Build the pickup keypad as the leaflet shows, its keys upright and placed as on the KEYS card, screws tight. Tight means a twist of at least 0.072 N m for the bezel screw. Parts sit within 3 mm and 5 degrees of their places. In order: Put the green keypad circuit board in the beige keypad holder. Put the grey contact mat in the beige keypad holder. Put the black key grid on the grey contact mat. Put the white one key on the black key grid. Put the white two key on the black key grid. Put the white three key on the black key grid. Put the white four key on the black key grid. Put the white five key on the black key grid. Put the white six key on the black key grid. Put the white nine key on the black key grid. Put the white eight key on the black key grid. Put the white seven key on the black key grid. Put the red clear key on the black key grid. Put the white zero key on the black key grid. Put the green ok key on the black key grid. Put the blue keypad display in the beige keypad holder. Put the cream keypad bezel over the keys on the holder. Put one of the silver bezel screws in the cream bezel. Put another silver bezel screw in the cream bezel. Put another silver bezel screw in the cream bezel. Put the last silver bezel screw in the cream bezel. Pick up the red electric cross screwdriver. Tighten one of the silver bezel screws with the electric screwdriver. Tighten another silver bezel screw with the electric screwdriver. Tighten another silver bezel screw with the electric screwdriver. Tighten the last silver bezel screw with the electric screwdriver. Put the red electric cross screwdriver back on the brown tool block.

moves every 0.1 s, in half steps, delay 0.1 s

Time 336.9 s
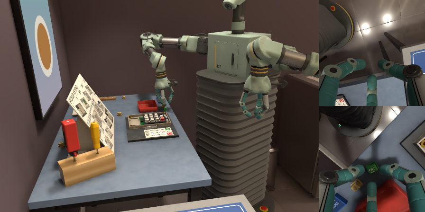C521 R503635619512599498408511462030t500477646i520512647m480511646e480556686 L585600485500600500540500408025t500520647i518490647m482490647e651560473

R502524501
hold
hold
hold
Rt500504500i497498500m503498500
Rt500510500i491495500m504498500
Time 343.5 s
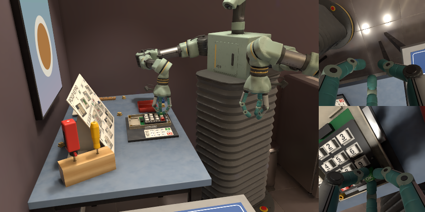C521 R496635586491599492578512561011t500486645i509505645m486507645e475576655 L585600484500600500540500408025t500520647i518490647m482490647e651560473

hold
Rt499512494
hold
Rt499509496m509491494
Rt500503499i500499500m503497499
Rt500499500i501500500m499500500
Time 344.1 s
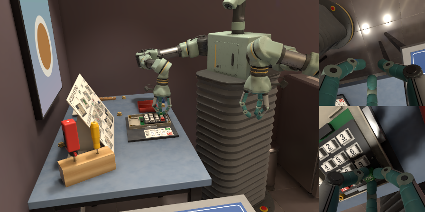C521 R496635586491599493578511562012t500486646i510505645m486508645e475576655 L585600484500600500540500408025t500520647i518490647m482490647e651560473

Rt500498500i502501500m498501500
Rt500497500i503502500m498501500
Rt500497500i503502500m498501499
Rt500497500
Rt500497500
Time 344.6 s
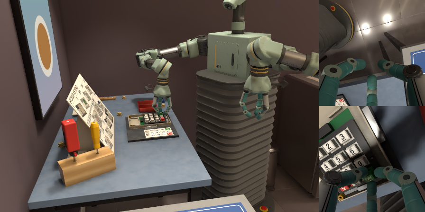C521 R496635586491599493578511562017t500483645i512507645m483510645e475576655 L585600484500600500540500408025t500520647i518490647m482490647e651560473

Rm501499500
Rt500497501m502499500
hold
R502494501t500497501
R501488503
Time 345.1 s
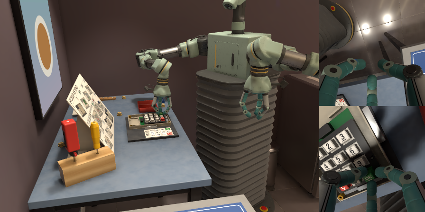C521 R496635586491599493578511562018t500482645i513507645m484509645e475576655 L585600484500600500540500408025t500520647i518490647m482490647e651560473

R501478503
R499468502t500498501
R501458503t500500501i503502501m499500501
R501456503i504502501m498501501
R501466503i504502501
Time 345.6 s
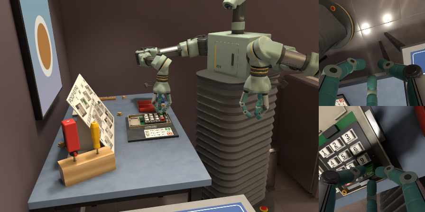C521 R496630586491599493578511562021t500480646i514508645m484509645e475573655 L585600484500600500540500408025t500520647i518490647m482490647e651560473

Rt500499500i503502501
R501492503t500499500m499501501
hold
hold
R502506501506500492500
R500512500511500488500
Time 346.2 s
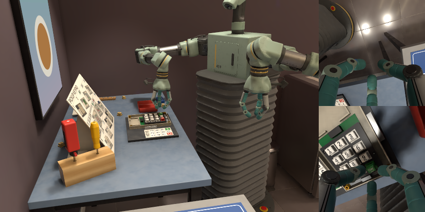C521 R496627586491599493578511562025t500479647i518510647m482510647e474571654 L585600484500600500540500408025t500520647i518490647m482490647e651560473

R499516494513500485500
R500512490511500488500
hold
R501500496
hold
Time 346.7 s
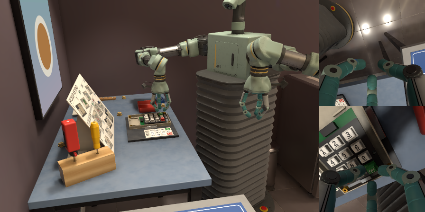C521 R496629584500600500578500562025t500479647i518510647m482510647e474572651 L585600484500600500540500408025t500520647i518490647m482490647e651560473

hold
hold
R491494506504500512500
R482492509507500525500
R478494511511500530500
R482502509511500527500
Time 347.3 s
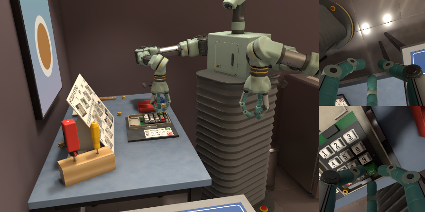C521 R495629584495600502578503562025t500479647i518510647m482510647e474570649 L585600484500600500540500408025t500520647i518490647m482490647e651560473

R488510506508500517500
R494516505
R499518504
R501514503
R501508503
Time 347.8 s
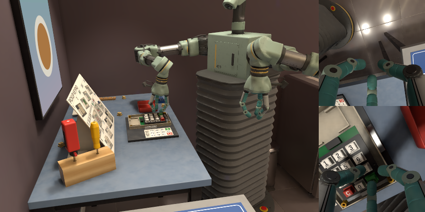C521 R492631586482598507578509562025t500479647i518510647m482510647e474568646 L585600484500600500540500408025t500520647i518490647m482490647e651560473

R501504503
hold
hold
hold
R498500503
R495502504
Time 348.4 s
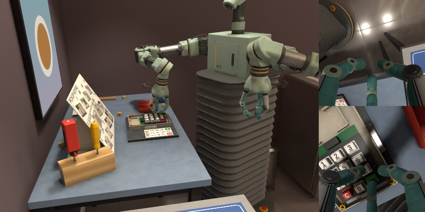C521 R492632585482598507578509562025t500479647i518510647m483510646e474569646 L585600484500600500540500408025t500520647i518490647m482490647e651560473

R492502502m499501500
R493502503
hold
R498502503m498500501
Rm497500501
hold
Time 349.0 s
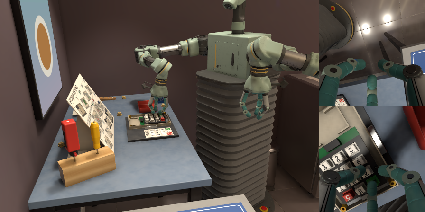C521 R491633585483598507578509562025t500479647i518510647m483510646e474569646 L585600484500600500540500408025t500520647i518490647m482490647e651560473

Rm497501502
Rm496501502
hold
R501494503
R503482502498500499500
R509476501496500492500m495501502
R518478498491500482500m499500501
R524486497491500474500m501500500
R527492497489500473500m503499499
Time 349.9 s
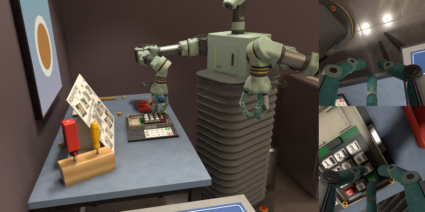C521 R492630585486599505578507562027t500479647i518510647m479511648e474568647 L585600484500600500540500408025t500520647i518490647m482490647e651560473

R521496498493500478500
R513498499495500487500
R504498501
hold
hold
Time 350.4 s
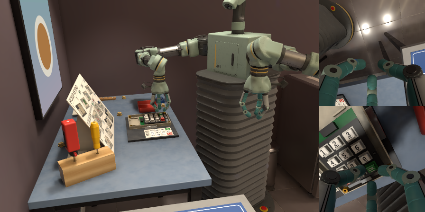C521 R496630584500600500578500562025t500479647i518510647m482510647e474572651 L585600484500600500540500408025t500520647i518490647m482490647e651560473

hold
R497498525500504500500t500492500i507504500m493504500
R495498550500508500500t500483500i515508500m486509500
R490498585500516500500t500477500i521512500m479512500
R487498610499520502500t500474500i524514500m476514500
R486500626500524500500t500474500i524514500m476514500
